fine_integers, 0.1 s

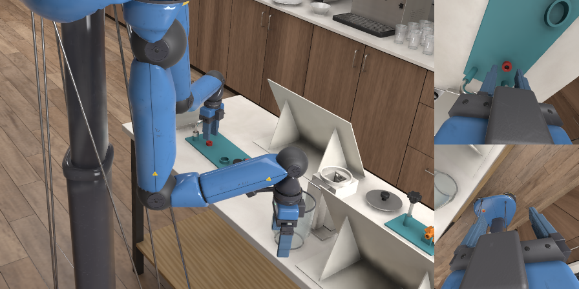R 390 -214 193, 0 0 -100, 0 -100 0, 94. L 231 572 55, 0 0 -100, -60 -80 0, 40. Base. Camera 151 -1296 1067, 5 87 -49, 100 -2 6
38966,-21423,19286,-31400,-42,-47,9400,23085,57211,5540,-29790,9905,7,4025,0,0,0

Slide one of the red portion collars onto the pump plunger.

38973,-21405,19287,-31402,-44,-44,9400,23094,57217,5362,-29789,9900,2,4025,12,-8,-3
